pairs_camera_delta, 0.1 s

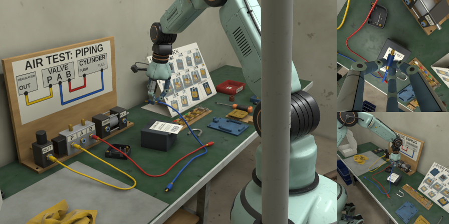R -48 -48 1329, -13 90 41, 35 -34 87, 6, tips 0 -23 145, 6 1 147, -4 0 146. Base. Camera 676, 2 -92 -40

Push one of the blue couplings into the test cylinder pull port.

position x=-36 y=+13 z=+49 rotation rx=+0.4 ry=+13.6 rz=+7.1 grip=+26 thumb thumb_x=+0 thumb_y=+26 thumb_z=-14 index index_x=-36 index_y=-18 index_z=-35 middle middle_x=+34 middle_y=-17 middle_z=-33 | base forward=+0 left=+0 turn_left=+0.0
